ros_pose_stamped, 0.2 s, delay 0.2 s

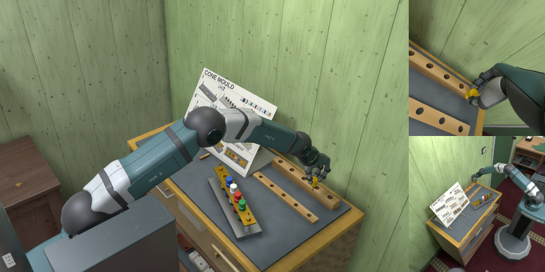R -31 -733 985, 0 -1 -100, -14 -99 1, 16, tips 15 30 125, 24 61 126, 6 61 125. Base. Camera -603 150 1918, 64 -47 -60, -60 -80 -1
pose: {position: {x: -0.0305, y: -0.7326, z: 0.9847}, orientation: {x: 0.997, y: -0.071, z: 0.000, w: 0.004}}
gripper: {position: 0.0162}
thumb: {thumb_x: 0.0146, thumb_y: 0.0299, thumb_z: 0.1247}
index: {index_x: 0.0241, index_y: 0.0608, index_z: 0.1263}
middle: {middle_x: 0.0057, middle_y: 0.0614, middle_z: 0.1252}
base: {forward: 0.0000, left: 0.0000, turn_left: 0.000}

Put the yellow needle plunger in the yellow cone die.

pose: {position: {x: 0.0471, y: -0.6607, z: 1.0012}, orientation: {x: 1.000, y: -0.020, z: -0.002, w: -0.002}}
gripper: {position: 0.0009}
thumb: {thumb_x: 0.0166, thumb_y: 0.0495, thumb_z: 0.1187}
index: {index_x: 0.0221, index_y: 0.0493, index_z: 0.1223}
middle: {middle_x: 0.0057, middle_y: 0.0549, middle_z: 0.1222}
base: {forward: -0.0001, left: 0.0000, turn_left: -0.001}
